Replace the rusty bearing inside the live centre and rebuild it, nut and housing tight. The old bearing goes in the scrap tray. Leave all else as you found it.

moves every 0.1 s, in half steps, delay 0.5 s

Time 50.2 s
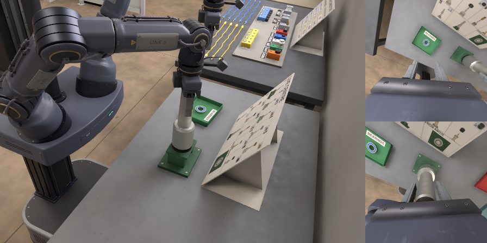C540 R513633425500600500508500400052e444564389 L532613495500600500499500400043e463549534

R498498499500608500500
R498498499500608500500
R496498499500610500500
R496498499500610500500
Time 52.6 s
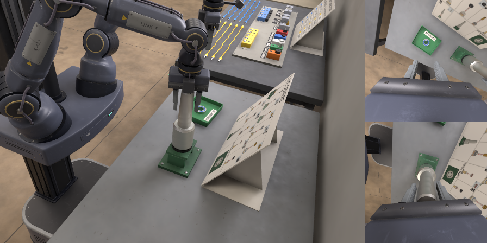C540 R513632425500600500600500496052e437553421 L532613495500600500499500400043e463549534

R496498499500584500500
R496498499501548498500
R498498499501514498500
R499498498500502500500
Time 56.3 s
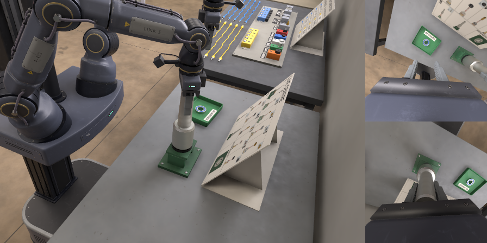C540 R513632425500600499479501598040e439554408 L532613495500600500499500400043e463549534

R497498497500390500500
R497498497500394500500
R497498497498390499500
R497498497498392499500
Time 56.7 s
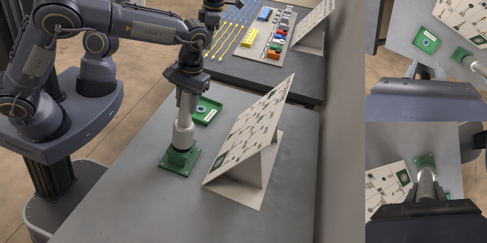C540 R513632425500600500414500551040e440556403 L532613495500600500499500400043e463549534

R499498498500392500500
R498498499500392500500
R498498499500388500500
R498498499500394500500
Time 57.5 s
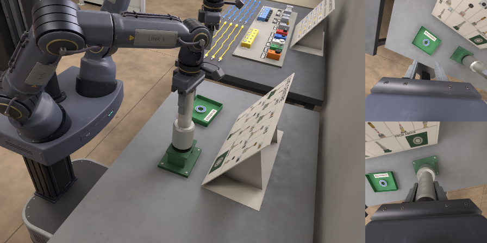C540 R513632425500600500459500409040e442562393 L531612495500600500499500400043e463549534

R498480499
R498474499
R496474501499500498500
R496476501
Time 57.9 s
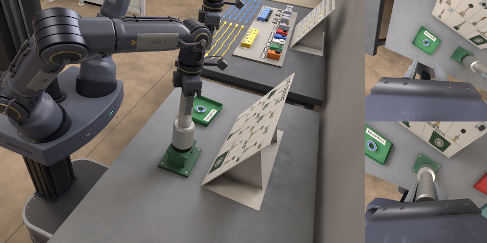C540 R513632425500600500522500403040e444565389 L532613495500600500499500400043e463549534

hold
hold
R498476499 L497500497
R498452499 L496500493502502501500
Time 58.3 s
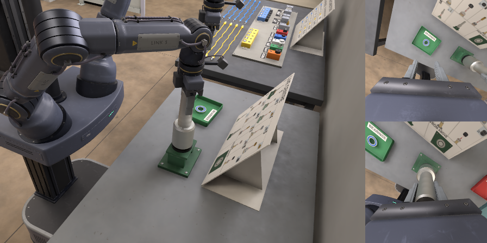C540 R513632425499600501525501403040e444565388 L532613495500600500499500400043e463549534

R498438501 L493502488502504501500
R498434501 L491502481501506498500
R496426499 L489504472498510499500
R496414499 L489506466500512500500
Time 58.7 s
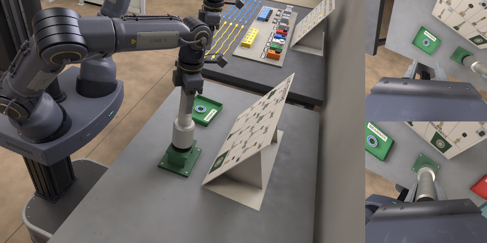C540 R513631425500600500526500403040e443564389 L532612495500600500499500400043e463549534

R498412501 L488508461500512500500
R498416501 L486508456500512500500
R493420494501504498500 L485508452500514500500
R488426484501510498500 L485510450500516500500
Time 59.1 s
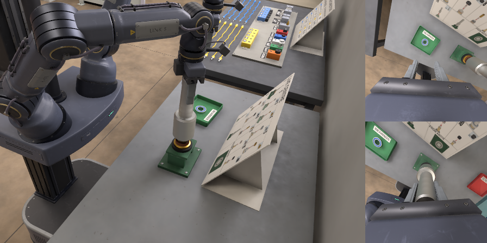C540 R513623425500600500526500403040e443563390 L531613493500600501496501400043e463549533

R481436472501512498500 L486510448500516500500
R474450461501514498500 L486510448498516499500
R462464445498518499500 L484510447498516499500
R453474432498522499500 L483508449500516500500
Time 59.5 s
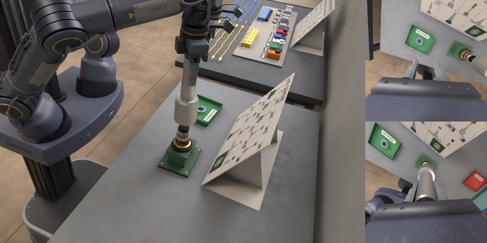C540 R513605425500600500525500403040e442561394 L528615483500600501485501401043e466550531

R447488422500526500500 L483508449501516498500
R447498418500530500500 L485510450501516498500
R445510417498532499500 L485510450500516500500
R444520419498536499500 L485510450500516500500
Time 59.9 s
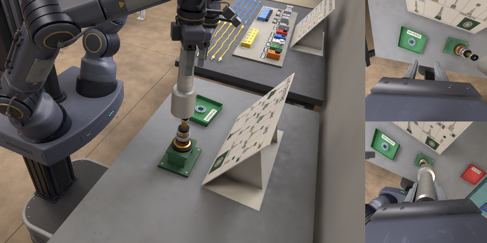C540 R509595418500600500516500401040e438558394 L526618472500600500473500404043e470551527

R445528422500536500500 L485508450498516499500
R447532424500538500500 L485510450498516499500
R449534425498538501500 L487510452500516500500
R450536427498536501500 L487510452500516500500
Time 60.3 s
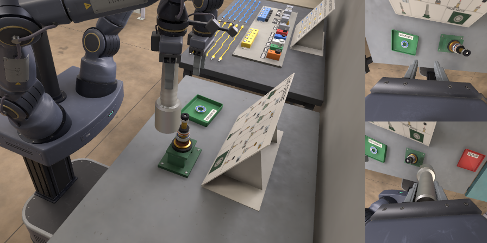C540 R498597401500600500495500400040e424554385 L523620461500600501462501408043e474552523

R449538423500536500500 L487510452500516500500
R449538425500534500500 L486510454498516499500
R449538425499532502500 L487510457498514499500
R452538430499528502500 L488510461500512500500
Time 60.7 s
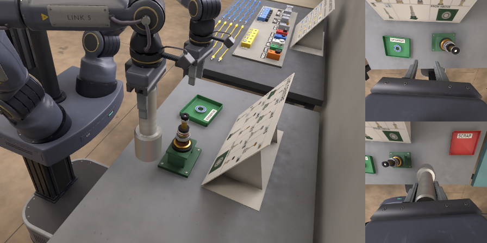C540 R488606386501600501470501405040e409551381 L520622451500600500452501412043e478554516

R458534438499522502500 L490514464500512500500
R464534450499516502500 L490516468498512499500
R470542460500512500500 L493518475498512499500
R475550466 L493520479500512500500
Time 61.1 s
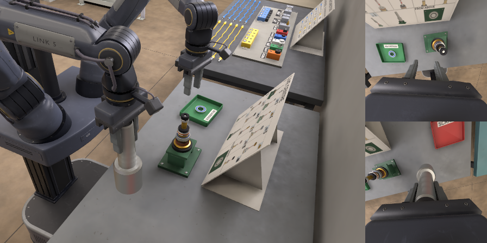C540 R476620367501600500443501418040e399549381 L517625438500600500440500420043e482557509

R480554476500502500500 L493524481500510500500
R487552486 L494524486498508499500
R493540496 L495528490498510499500
R496526501 L495528494500510500500
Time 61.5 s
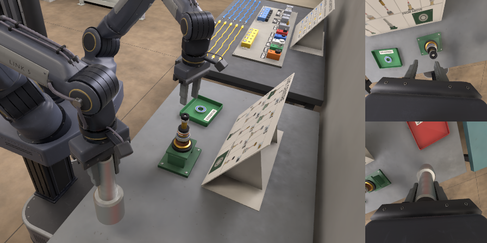C540 R468630355500600500432500427040e396550380 L515628431500600501434501425043e484559503

R499512504 L497526497500508500500
R499500504 L498522501500506500500
R499494502 L499514504500506500500
R497494503 L499506504
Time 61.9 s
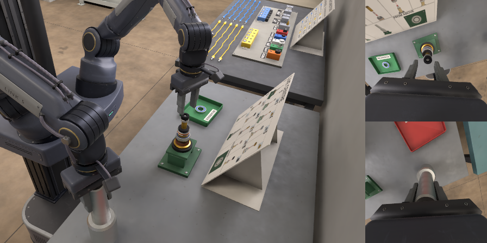C540 R464646348501600500429501429040e398552376 L514633426500600500429500430043e486562499

L499502502
hold
R497494503
R497508503499500502524 L497498503498500499460
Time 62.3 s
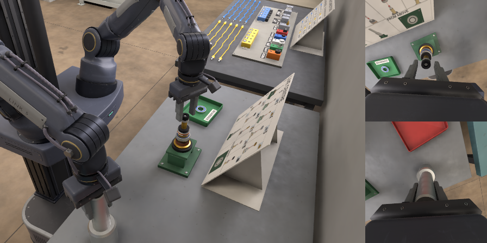C540 R463653348501600500429501429040e400554374 L514639425500600501424501435043e488564497

L497498503498500499460
L499498502500500500460
hold
hold
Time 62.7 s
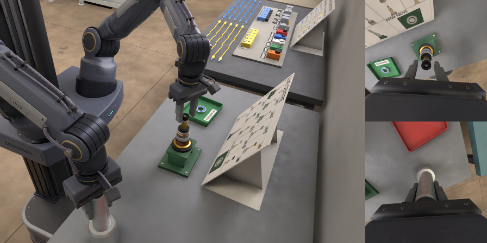C540 R463653348500600500429500429040e400554374 L514641425500600501423501436043e488564497

L499498502500500500469
L499496504
hold
hold
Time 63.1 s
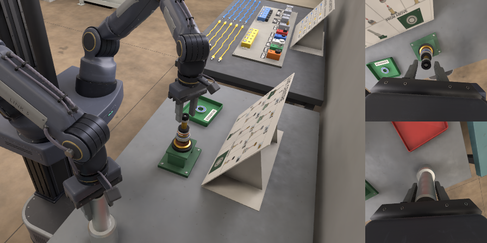C540 R463653348500600500429500429046e400554373 L513641425500600500423500436043e488564497

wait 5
R499496504
R501496504
hold
R499498504
hold
R499496502 L499496504500494500500
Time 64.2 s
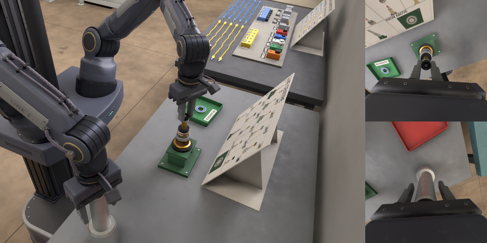C540 R463654348500600500429500429064e401554373 L514641425500600500423500436024e489564497

R499486502 L499496504500466500500
R499470504501502498500 L499496504500432500500
R497446503499506498500 L497496503501406498500
R498430501498518499500 L497496503501396498500
R500426500495548496500 L497496503500390500500
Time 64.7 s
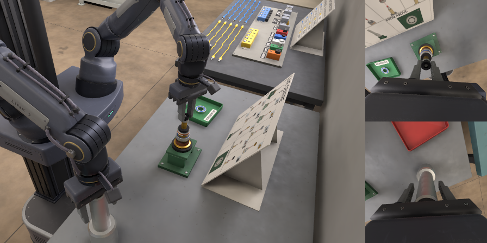C540 R463654348500600500429500429064e401554373 L514641425500600500423500436024e489564497

R502432501491578495500 L495496503500388500500
R503442505491590495500 L495496503501388498500
R502454507490586497500 L493496502500392500500
R504458509490586499500 L493496502500390500500
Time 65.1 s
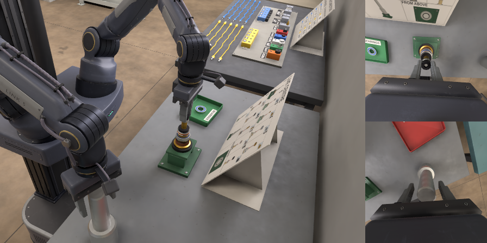C540 R463646348501600499427500432064e398552376 L514641425500600500467500406023e486562496

R506464514489586501500 L494496500500392500500
R509468519489590501500 L492496500500388500500
R510474522491590504480 L492498498500390500500
R511480526492590506500 L492498498500392500500
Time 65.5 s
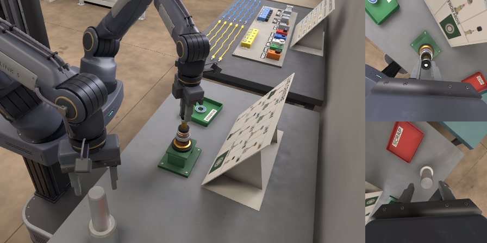C540 R464632348501600493402500482064e394549382 L513641425500600500548500413023e481559493

R512482531493594509500 L493498496500392500500
R511486532493596509500 L493498496500392500500
R513492533495596511500 L493498496501390498500
R515494535497594512500 L495498494501392498500
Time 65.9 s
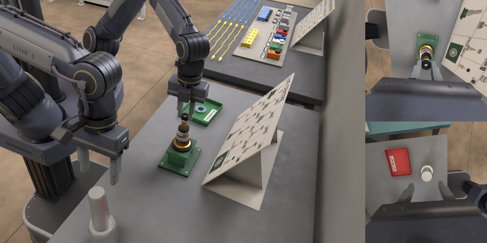C540 R466625351495599487408500539064e396548384 L513641425500600500595500468023e477557490

R516496538499596512500 L495496494498390499500
R516496538501596511500 L497496495498388499500
R518498538504594509500 L498496493498390499500
R519500541505596510500 L498496493499390498500
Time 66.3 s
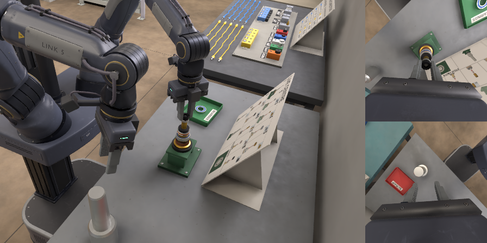C540 R469621358478597491463500593044e405549383 L513641425500600501583500556023e472555486

R521502542508594509500 L500496494501394498500
R523504544510594507500 L499496496501392498500
R525504545511594505500 L501496496499392498500
R528508546511596505500 L501496496499388498500
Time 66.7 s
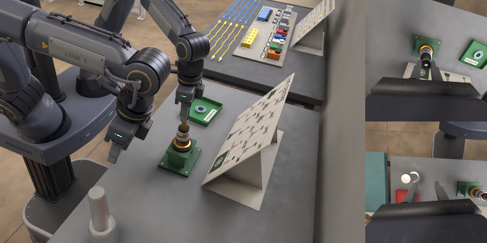C540 R473620366470595510533500594044e415552382 L513640425500600501514499599023e467554482

R528512546512594503500 L502496499499390498500
R528514546510588501500 L502496499499390498500
R525514543509576498500 L502496499501392498500
R520514533507556498500 L502496501501392498500
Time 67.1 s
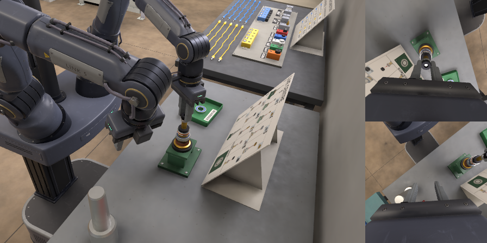C540 R479621375480592535587500550044e418553382 L513640425499600501437499578023e462554477

R512510522505536497500 L502496501501392498500e470512466
R505504512502516499500 L501496502501400498500
L499496502501416496512e474514468
L499496502501452498500
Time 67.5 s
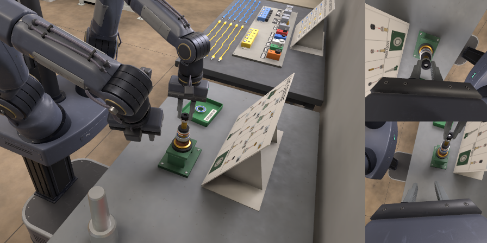C540 R485624384507588547599500484044e412550384 L513640425499600500400499506023e457555472

hold
L499498502501498498500
hold
hold
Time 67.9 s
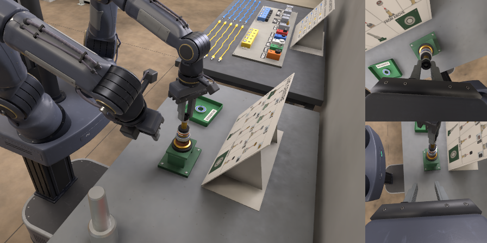C540 R488626388519586547592500462044e407548386 L513640425499600500420499440023e451557466

hold
hold
hold
hold
